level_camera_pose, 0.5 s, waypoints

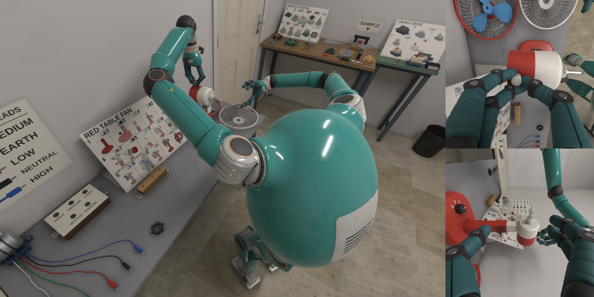R 124 559 915, -70 -1 -71, 5 -100 -3, 89, tips 0 -54 146, 12 53 147, -12 53 147. L -111 468 876, 8 99 7, 84 -3 -54, 0, tips 0 8 143, 12 -13 145, -12 5 143. Base. Camera 796, 2 71 70, 100 -2 0
R531640479430499429505400497089t500500500i500500500m500500500 L472617469508599507584497446000t500500500i500500500m500500500 B500500500

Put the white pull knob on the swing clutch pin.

R531640479430499428505400497090 L474616467501599510584504446000t500482490i500522490m500512493
